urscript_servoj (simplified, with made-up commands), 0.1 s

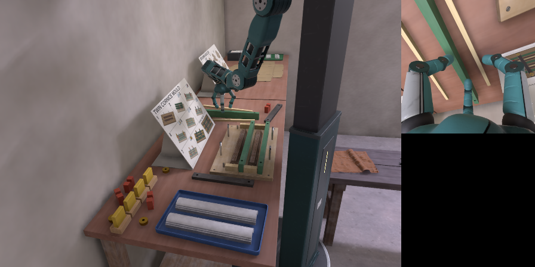R joints 17 19 77 -40 -102 -85, 438 -180 76, 0 0 -100, 47 88 0, 64, tips 0 -41 152, 34 20 152, -34 20 152. Torso joints 829. Base. Camera -424 987 701, 59 -66 -47, -77 -63 -8
servoj([0.2921, 0.3329, 1.3499, -0.6984, -1.7847, -1.4895])
rq_move(145)
set_thumb([0.000, -0.041, 0.152])
set_index([0.034, 0.020, 0.152])
set_middle([-0.034, 0.020, 0.152])
set_torso([0.829])
set_base([0.000, 0.000, 0.0000])

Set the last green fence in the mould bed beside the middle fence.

servoj([0.3406, 0.4267, 1.1731, -0.6786, -1.7783, -1.3637])
set_thumb([0.000, -0.040, 0.153])
set_index([0.035, 0.020, 0.152])
set_base([0.000, 0.000, -0.0003])
